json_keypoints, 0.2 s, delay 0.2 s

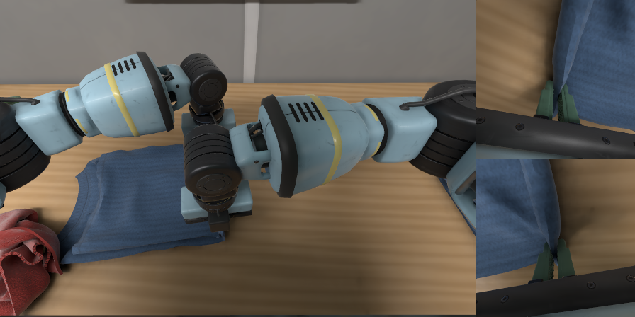R 378 35 824, 0 1 -100, 15 -99 -1, 8. L 560 62 822, 0 0 -100, -15 99 0, 9. Base. Head 0 52. Camera 203 0 1259, 62 0 -79, 0 -100 0
{"right": {"points": [377.6, 34.6, 943.5, 375.6, 49.1, 823.6, 379.7, 21.7, 823.4]}, "left": {"points": [560.5, 62.4, 942.4, 558.4, 76.3, 822.4, 562.5, 48.0, 822.5]}, "base": [0.0, 0.0, 0.000], "head": [-0.001, 0.908]}

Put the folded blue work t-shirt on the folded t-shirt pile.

{"right": {"points": [376.2, 41.7, 973.3, 374.2, 54.5, 853.4, 378.1, 29.7, 853.3]}, "left": {"points": [559.9, 70.3, 974.9, 557.9, 82.1, 854.8, 561.6, 57.6, 854.9]}}
